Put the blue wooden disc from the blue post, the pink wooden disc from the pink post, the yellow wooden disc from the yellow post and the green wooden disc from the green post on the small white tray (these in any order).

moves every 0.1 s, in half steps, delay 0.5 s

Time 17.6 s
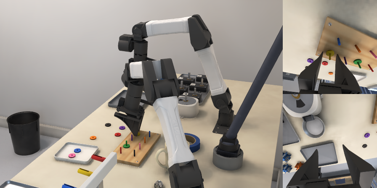C522 R507650640502600499463500407075 L495672582477597510478504403040

L500500498498500500495
L500484498
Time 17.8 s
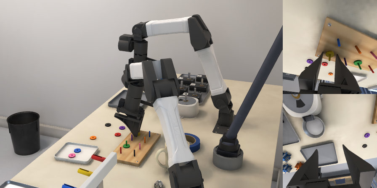C522 R507650640502600499463500407075 L495672582477597510477505403027

L496464497
L500448500
L497446496
L487454490
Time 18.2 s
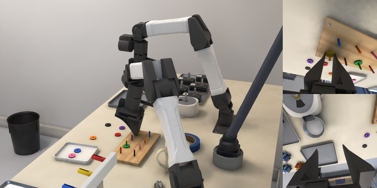C522 R507650640502600499463500407075 L495672582476597511477505403024

L467472475
L445482462500500502500
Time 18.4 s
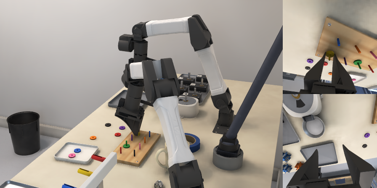C522 R507650640502600499463500407075 L495671582476597510477505403024

L426486450
L417486442
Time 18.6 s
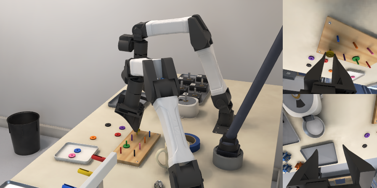C522 R507650640502600499463500407075 L495666582477597510477505403024

L411490438500500502500
L408492435500500502500
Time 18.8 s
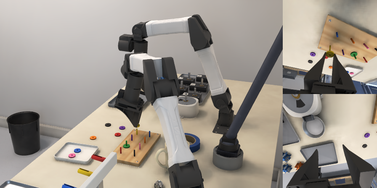C522 R507650640502600499463500407075 L494662581477597510477505403024

L408496435
L410498435
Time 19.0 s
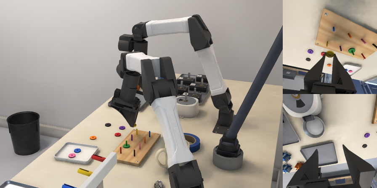C522 R507650640502600499463500407075 L489661578476597509477504403024

L415502440
L423508445500500502500
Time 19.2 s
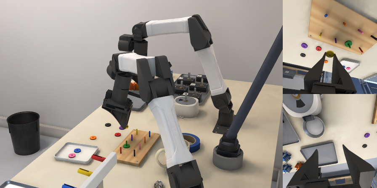C522 R507650640502600499463500407075 L481660573476597509478504403024

L437518455
L452530467
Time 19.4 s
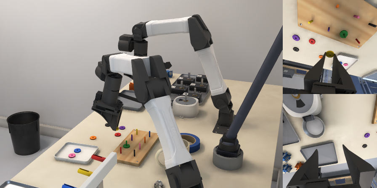C522 R507650640502600499463500407075 L472660567475596509478503403024

L473544478
L487550488
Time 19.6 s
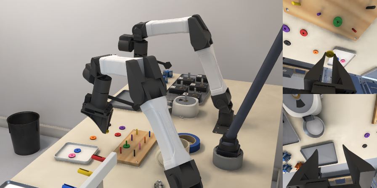C522 R507650640502600499463500407075 L464660562475596509478503403024

L495546493
L498538498
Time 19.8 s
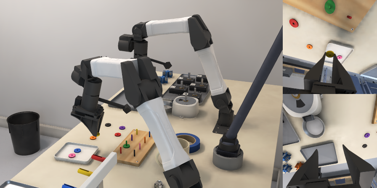C522 R507650640502600499463500407075 L456660556474596509478503403024

L500524498
L500514498
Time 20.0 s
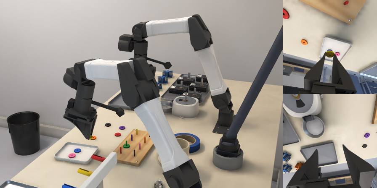C522 R507650640502600499463500407075 L451662553473596509478503403024

hold
hold
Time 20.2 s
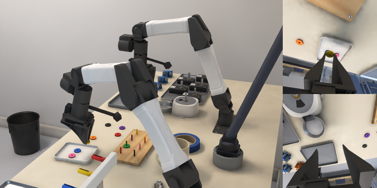C522 R507650640502600499463500407075 L449666552473596509478503403024

L502522502
L503536504
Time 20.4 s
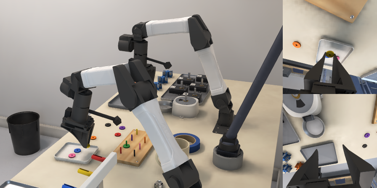C522 R507650640502600499463500407075 L449669552474596509478503403024

L502536502
L502524500500500498510
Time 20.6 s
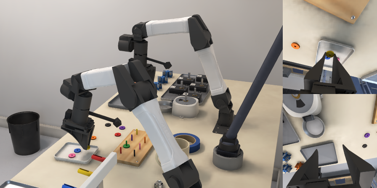C522 R507650640502600499463500407075 L449670552473596509478503403024

L502512502500500500508
hold
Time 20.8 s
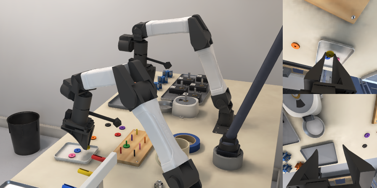C522 R507650640502600499463500407075 L449670552473596509478503403024

L502510498500500498500
hold
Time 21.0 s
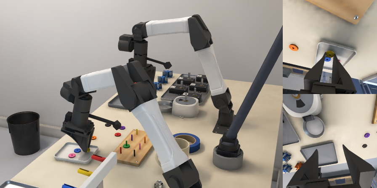C522 R507650640502600499463500407075 L449674552473596509478503403024

hold
L506494501
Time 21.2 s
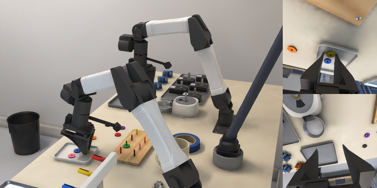C522 R507650640502600499463500407075 L449675553473596509478503403034

L508476501
L520450503
L537426509502500500504
L570422519
L599436527504500501504
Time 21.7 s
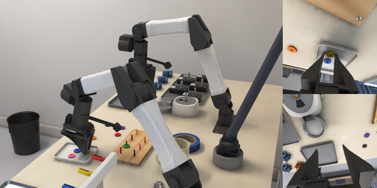C522 R507650640502600499463500407075 L449675553473596509478503403032

L617462530
L616488524
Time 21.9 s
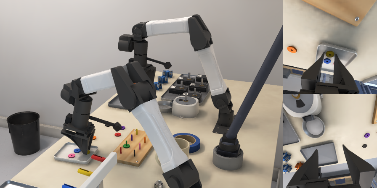C522 R507650640502600499463500407075 L450674552474596508478502403032

L601506516
L579512513
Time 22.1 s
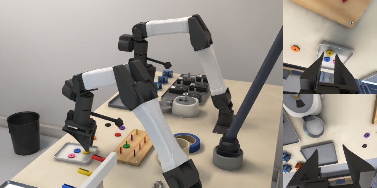C522 R507650640502600499463500407075 L453669552475597508478502403036

L553518509
L529522506
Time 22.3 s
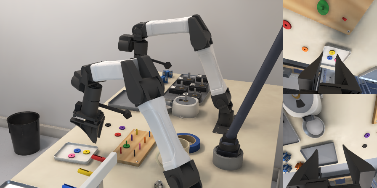C522 R507650640502600499463500407075 L462662555475596509477503403040

L516526504
L506526501
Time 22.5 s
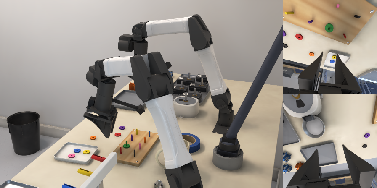C522 R507650640502600499463500407075 L473660558475596510477504403040

L502524500
L500522500
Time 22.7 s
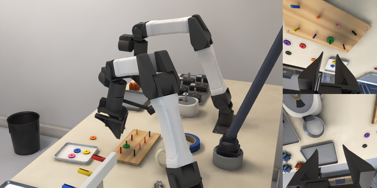C522 R507650640502600499463500407075 L481662559476597509478503403040

hold
hold
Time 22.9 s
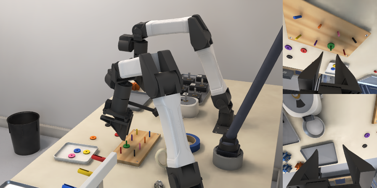C522 R507650640502600499463500407075 L485664559475597509478503403040

hold
L501518496
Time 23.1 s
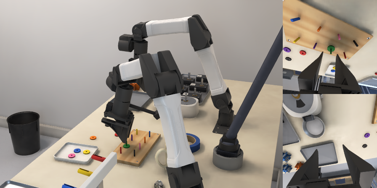C522 R507650640502600499463500407075 L485667559475597509478503403040

L501528492
L503528494498500500500
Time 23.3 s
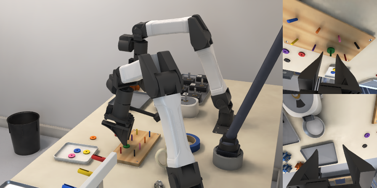C522 R507650640502600499463500407075 L485669559475596509478504403040

L502520498
L500514500500500500480
